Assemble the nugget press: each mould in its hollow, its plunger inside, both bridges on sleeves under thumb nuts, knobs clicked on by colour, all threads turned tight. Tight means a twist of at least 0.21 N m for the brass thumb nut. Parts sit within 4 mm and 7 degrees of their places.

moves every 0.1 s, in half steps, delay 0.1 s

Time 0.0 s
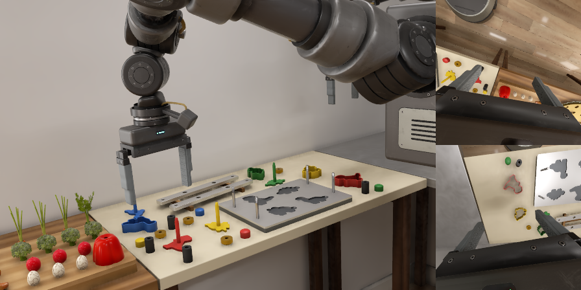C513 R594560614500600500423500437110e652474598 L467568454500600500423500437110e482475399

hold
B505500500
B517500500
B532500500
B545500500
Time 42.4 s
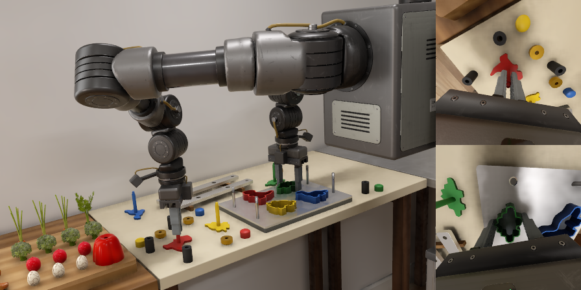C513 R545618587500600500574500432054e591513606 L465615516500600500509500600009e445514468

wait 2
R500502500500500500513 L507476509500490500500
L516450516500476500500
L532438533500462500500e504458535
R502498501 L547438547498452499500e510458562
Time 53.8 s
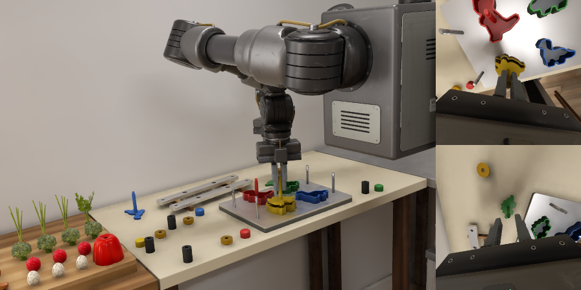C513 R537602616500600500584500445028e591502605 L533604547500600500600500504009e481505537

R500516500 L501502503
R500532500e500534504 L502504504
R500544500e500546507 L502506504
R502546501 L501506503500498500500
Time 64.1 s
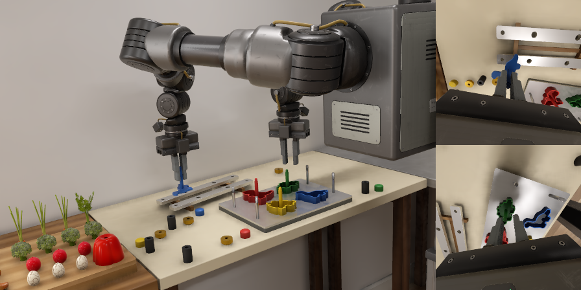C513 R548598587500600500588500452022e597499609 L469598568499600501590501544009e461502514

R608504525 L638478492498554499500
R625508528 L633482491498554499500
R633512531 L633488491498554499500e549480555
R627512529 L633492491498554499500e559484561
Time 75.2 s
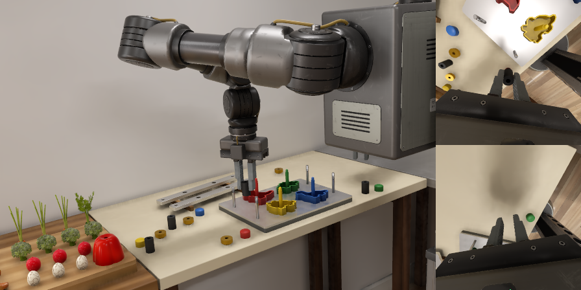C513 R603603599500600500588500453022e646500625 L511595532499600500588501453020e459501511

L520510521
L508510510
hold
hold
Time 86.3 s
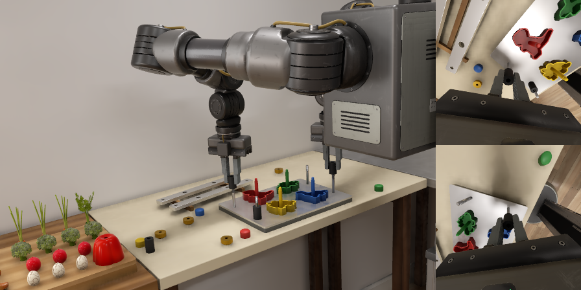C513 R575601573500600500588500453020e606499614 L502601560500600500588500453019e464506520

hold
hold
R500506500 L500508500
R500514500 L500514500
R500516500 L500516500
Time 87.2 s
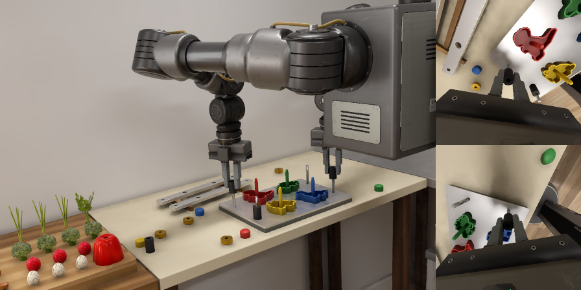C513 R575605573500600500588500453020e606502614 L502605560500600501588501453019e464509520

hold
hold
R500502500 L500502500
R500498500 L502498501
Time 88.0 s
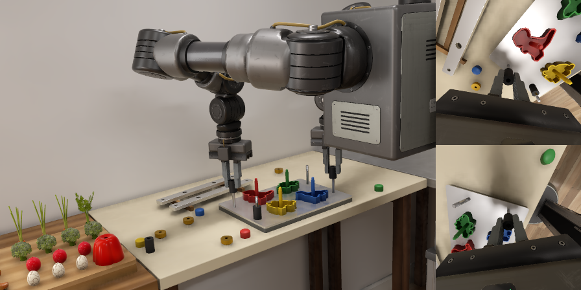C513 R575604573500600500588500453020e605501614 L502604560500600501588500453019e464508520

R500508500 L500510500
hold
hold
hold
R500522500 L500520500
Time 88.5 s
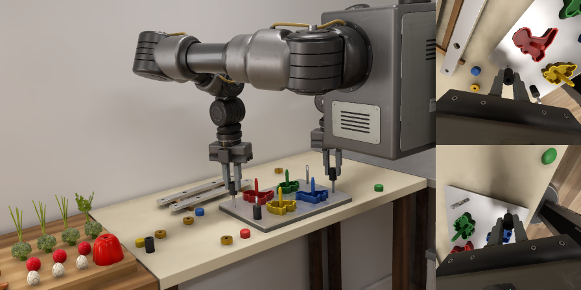C513 R575606574500600500588499453020e605503614 L502606560500600500588500453019e464510521

R500542500 L500542500
R500550500 L500550500
R500542500 L500542500
R500524500 L500524500
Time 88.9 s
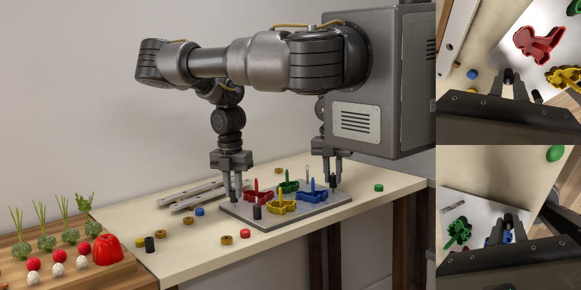C513 R575613573500600499588499453020e604509614 L502613560500600500588500453019e465515521

L500508500
R500502500
hold
R500502500500500500513 L500502500500500500514
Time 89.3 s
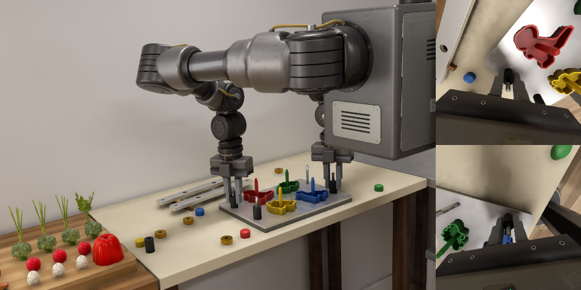C513 R575616573500600500588500453020e604512614 L502616560500600501588500453019e465517522

hold
hold
hold
R500496500 L501496498
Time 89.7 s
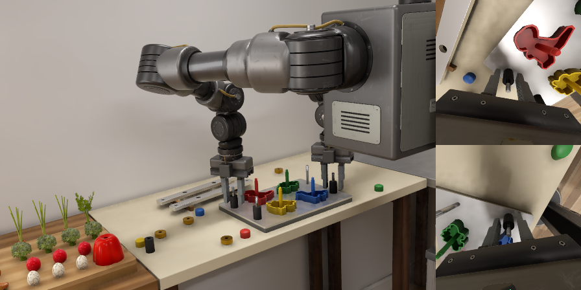C513 R575616573500600500588500453033e604512614 L502616560500600501588500453033e465517522

R502478501 L501476498
R502458501 L500454500500500500506
R501444498e504446498 L500442500e498454496
R499442502e505444496 L498444496e496454491
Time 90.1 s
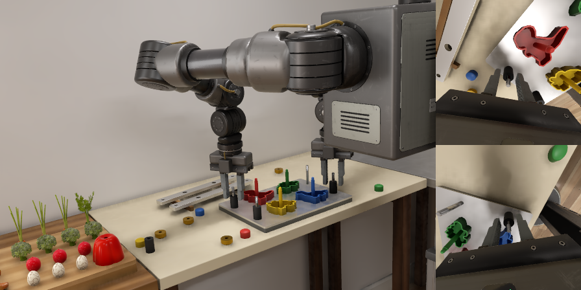C513 R575611574500600500588500453033e605508615 L502611560500600501588500453033e465514521

R492450516500490500500e513452498 L485458486498492499500
R483462536500478500500 L472474474498484499500
R471478560498464499500 L455492459500476500500
R463494581500454500500 L439504442500470500500
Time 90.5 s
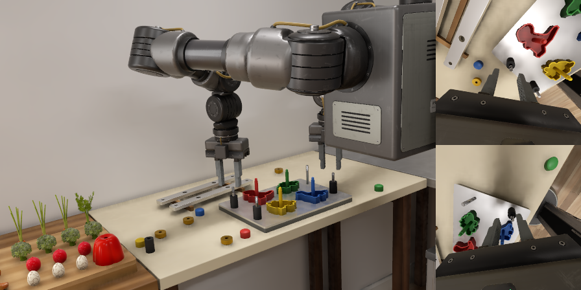C513 R573601577500600500592500460033e608498615 L499602557500600500591500458039e462507517

R454506603500450500500e515496507 L420512424500466500500
R446514617500450500500e502500501 L408516412500466500500
R442522628502448501500 L401518405500466500500
R442530628502448501500 L401520405500466500500
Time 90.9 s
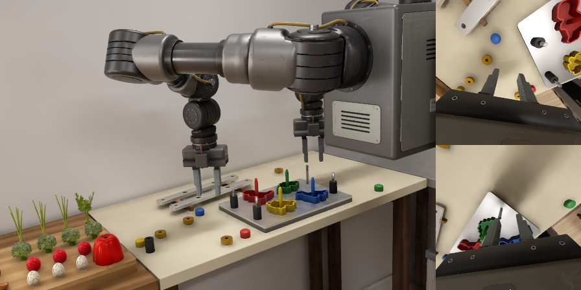C513 R564601599501600499600499494033e611497616 L483604542500600501598500481039e451508497

R441536630502450501500e462552489 L402520406500466500500e475508378
R443540627502450501500e452570483 L406518408499466502500
R453542609502450501500e447578475 L418516423499466502500
R461540588502452501500e439578466 L433518437500468500500
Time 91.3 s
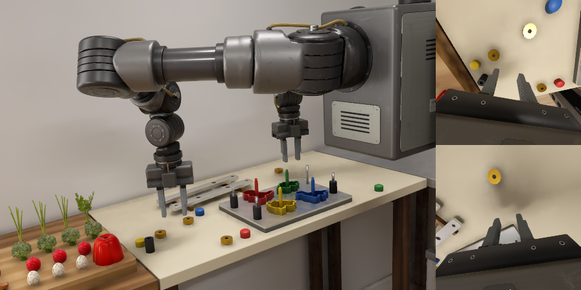C513 R551608626501600499595500531033e603507614 L461608522500600501600500507039e445510470

R471538569502460501500e441576458 L448516450500472500500
R478532548502470501500e446570454 L463514464500480500500
R486520527502482501500e462544466 L480508479499488502500
hold
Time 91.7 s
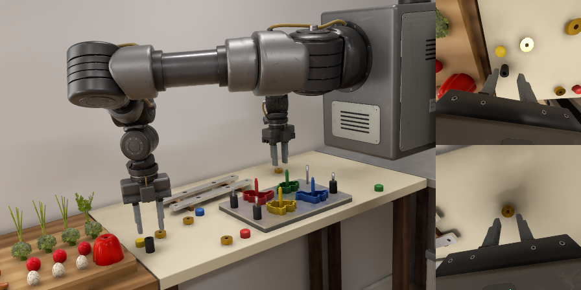C513 R545616642500600499582500557033e591523605 L449611511500600501596500527039e445513457

hold
hold
hold
hold
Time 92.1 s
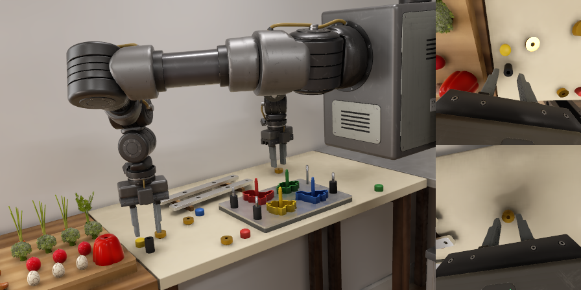C513 R544617643500600500580500560033e589525603 L449612510499600500596501529039e445513457

hold
hold
hold
hold
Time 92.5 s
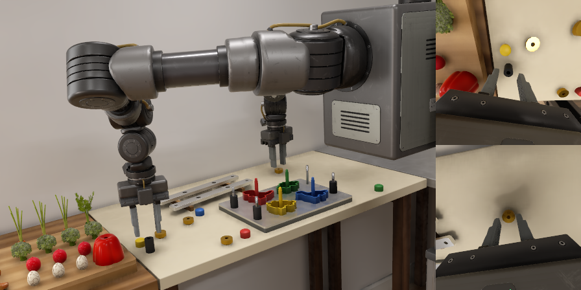C513 R544617643500600500580500560033e589525603 L449612510499600500596501529039e445513457

L500516500
L500532500
L500538500
L500534500500500500474
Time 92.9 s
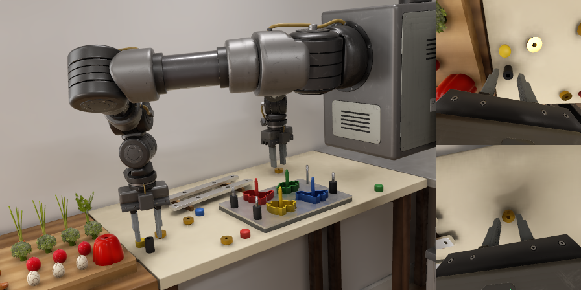C513 R544617643500600500580500560033e589525603 L449616510499600500596501529039e445514458

L500520500
hold
hold
hold
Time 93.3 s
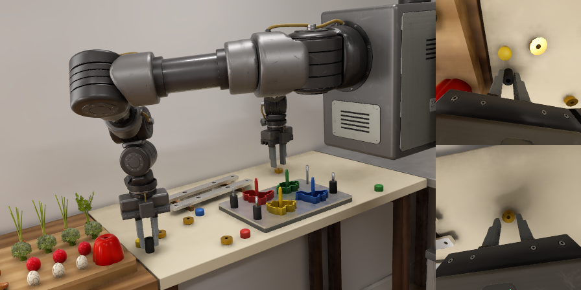C513 R544617643500600500580500560033e589525603 L448620510499600500596501528021e445517459

hold
L502500501500500500492
hold
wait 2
R509492501 L507484504500504500500
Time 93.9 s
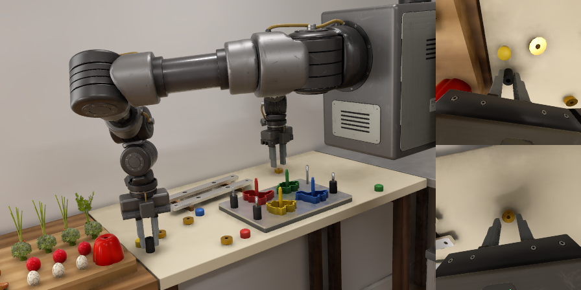C513 R544617643500600500580500560033e589525603 L449620510499600500596501528020e445517459

R520484502 L516468512500508500500
R540476508 L532464524500512500500
R557474506 L550468537500516500500
R576474509 L567470552498518499500
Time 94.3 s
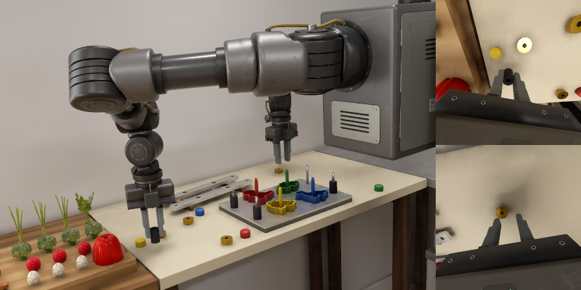C513 R550613643500600500580500560033e595520608 L453614513499600501598500522020e445514461

R593474512 L580470564498518499500
R609474512 L594472573500518500500e510480599
R617474512 L601472577500516500500
R613476510 L604472579500516500500
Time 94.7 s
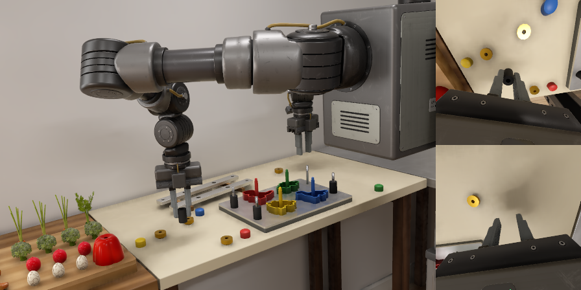C513 R571608645500600501580500560033e617511620 L471608528499600500600501509020e446511477

R602478510 L603474578500516500500
R582482507 L600476579501518498500
R562488505 L600476579501518498500e557478616
R544494505 L603474581500518500500
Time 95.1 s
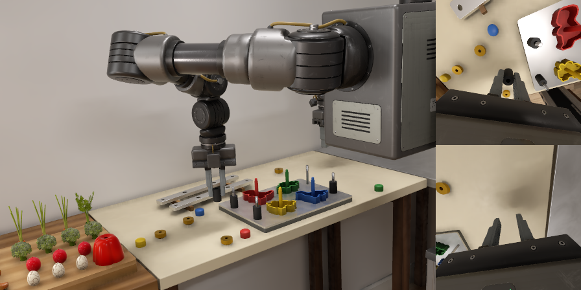C513 R591603647500600500580500560033e639506625 L493602544500600500600500496020e453509502

R528500503 L603474581500518500500
R513504501 L603478578501516498500e580478597
L602482580501516498500e592466595
L602486580500518500500e598474589
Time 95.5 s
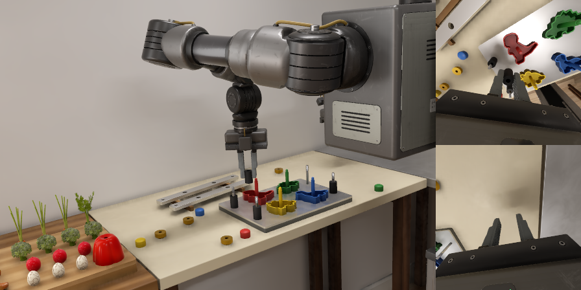C513 R596603648500600500580500560033e646505626 L516597562500600500599500483020e469504526

L600490579500518500500e598488578
L602492580500516500500
L600494579502516501500
L596496574503518499500
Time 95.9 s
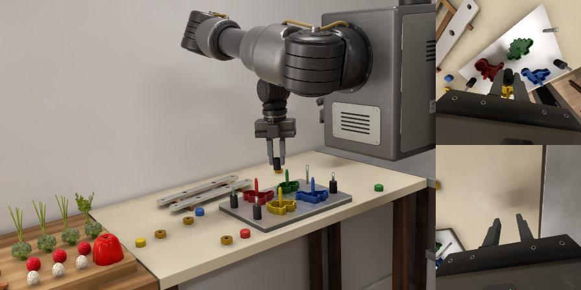C513 R596603648500600500580500560033e645505626 L538595579499600499596500471020e492500543

L588498567501518498500
L570500554501516498500
L554504542503516499500
L535508528502514501500
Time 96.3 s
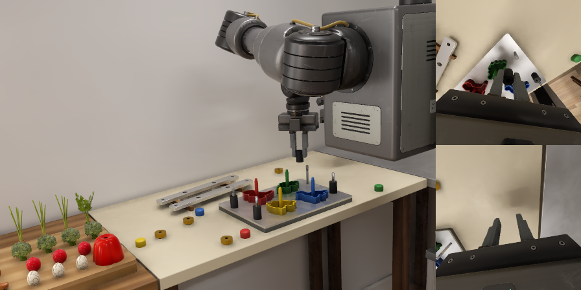C513 R596603648500600500580500560033e645505626 L555595592500600500591500459020e513501553

L519510516500510500500
L508506507
hold
L500500500
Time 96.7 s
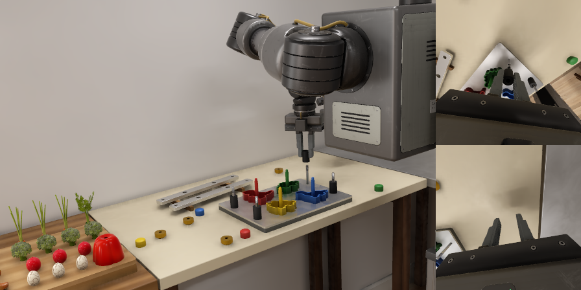C513 R596603648500600500580500560033e645505626 L559597595500600500588500453020e520503555

hold
hold
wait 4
L502504504
L505508508
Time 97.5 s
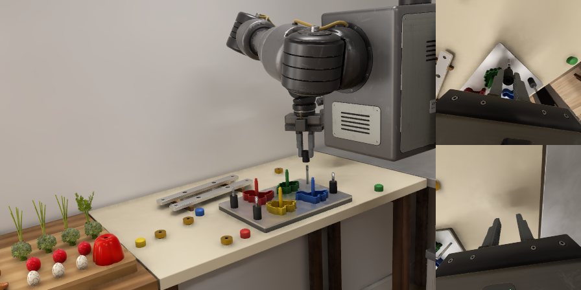C513 R596603648500600500580500560033e645505626 L559597595500600500588500453020e520503555

L505512508
L504514505
L502516501
L500516500
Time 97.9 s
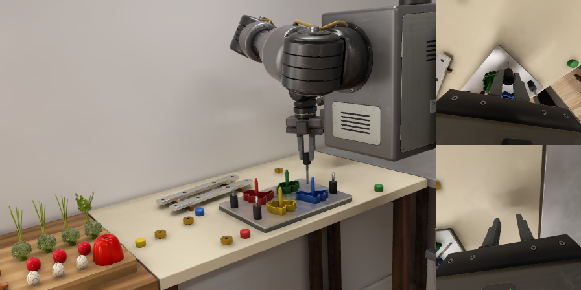C513 R596603648500600500580500560033e645505626 L560600597500600500588500453020e522505556

L500510500
hold
hold
L498506499
L498514499
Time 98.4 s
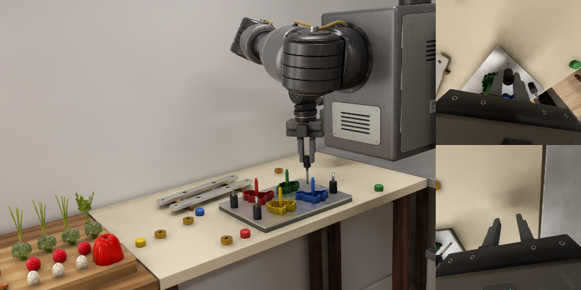C513 R596603648500600500580500560033e645505626 L560601597500600500588500453020e522506556

L500516500
L500512500
L500510500
L501510498
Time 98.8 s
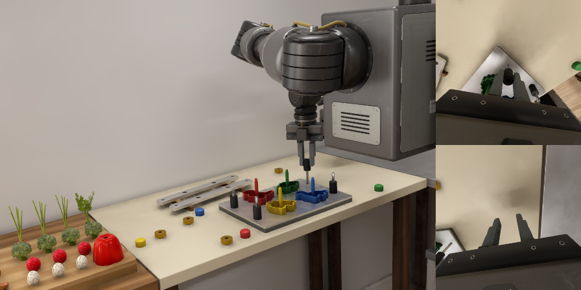C513 R596603648500600500580500560033e645505626 L560604597500600500588500453020e522509556

hold
hold
hold
L500520500
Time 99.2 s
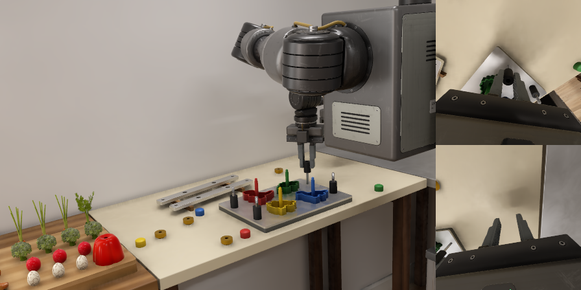C513 R596603648500600500580500560033e645505626 L560606597500600500588500453020e523510556

L500542500
L500548500
L500542500
L500524500
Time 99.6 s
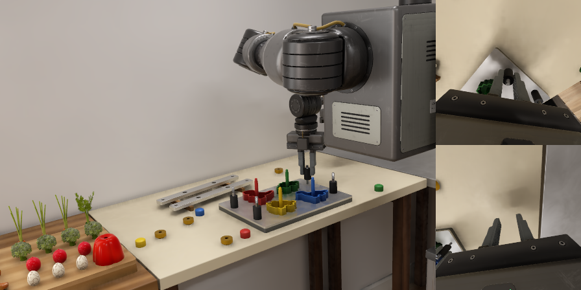C513 R596603648500600500580500560033e645505626 L560613597500600500588500453020e524515556

hold
hold
hold
L498502499500500500514
hold
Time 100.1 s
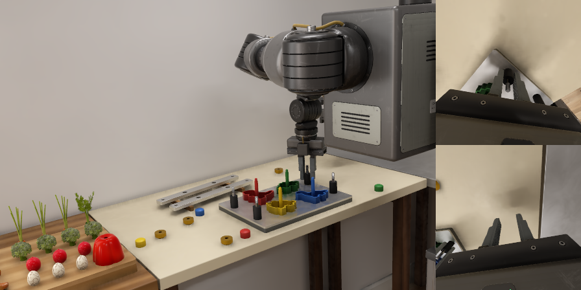C513 R596603648500600500580500560033e645505626 L560616597500600500588500453020e524517557

hold
hold
L500496500
L500478500
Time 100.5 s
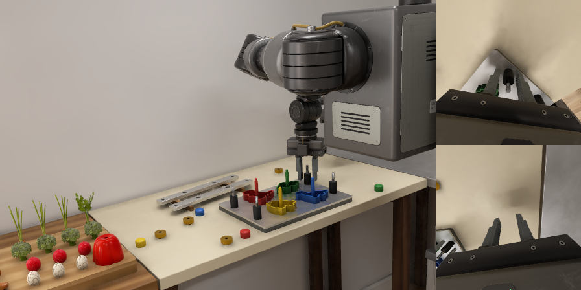C513 R596603648500600500580500560033e645505626 L560616597500600500588500453034e524517557

L500456500
L500444500
L497442498500500500508
L483452501500504500500
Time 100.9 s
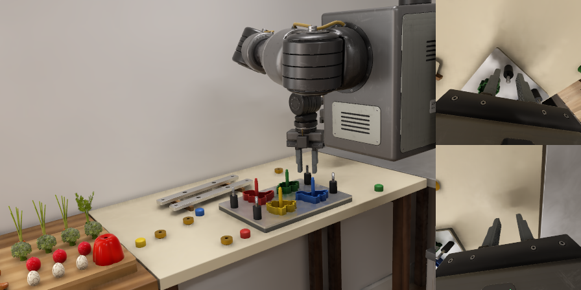C513 R596603648500600500580500560033e645505626 L560608597500600500588500453034e523511556

L461466502500506500500
L440484503500510500500
L418498504498514499500
L393510508498516499500
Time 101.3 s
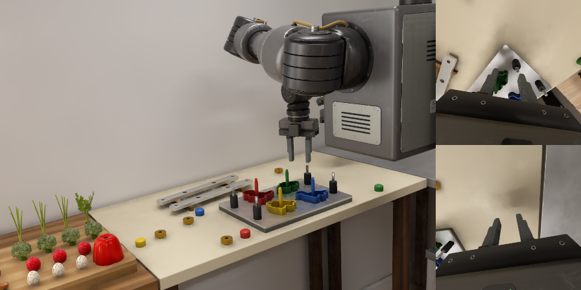C513 R596603648500600500580500560033e645505626 L553601597500600501586501450042e517505554

L375516509500516500500
L369520508500516500500
L371520509500516500500e450502479
L368522510500516500500
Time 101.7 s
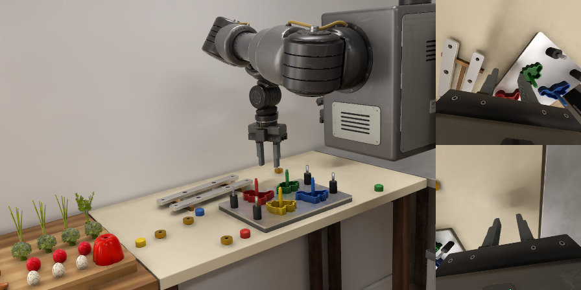C513 R596603648500600500580500560033e645505626 L528604599500600500580500439042e503505550

L371522509502516501500
L371524509502516501500e457538481
L374522508500514500500e471550487
L385522508500514500500e488552493
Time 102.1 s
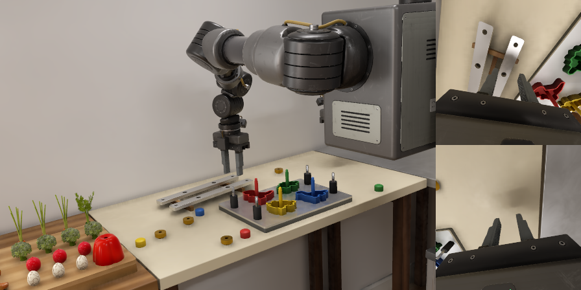C513 R596603648500600500580500560033e645505626 L500608602500600500572500430042e494509546

L407520507502516501500e501548503
L434518505501514503500e513544505
L454516503499510502500
L476510502
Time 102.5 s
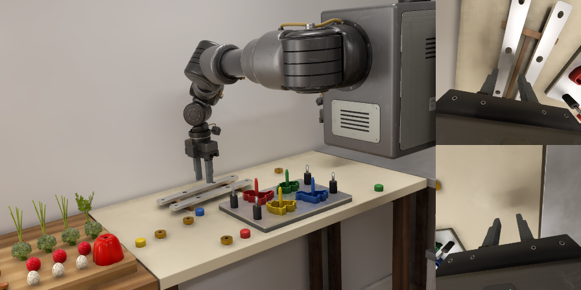C513 R596603648500600500580500560033e645505626 L479613603501600500564500423042e493520546

L492502502
hold
hold
hold
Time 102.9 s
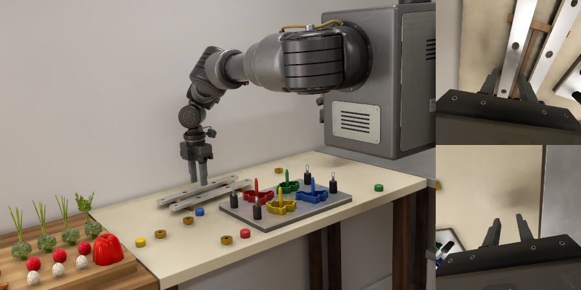C513 R596603648500600500580500560033e645505626 L476614603500600500562500422042e496523547

hold
hold
L500512500
L501524498
L501530498
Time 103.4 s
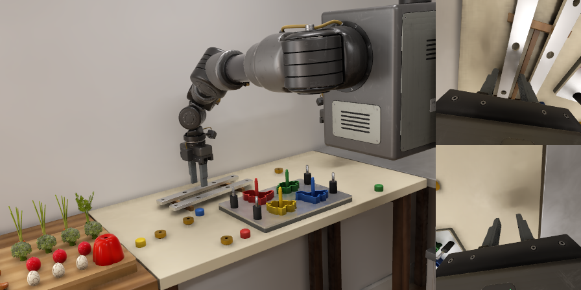C513 R596603648500600500580500560033e645505626 L476616603500600500562500422042e496524547

L500526500502500501477
L502516501
hold
hold
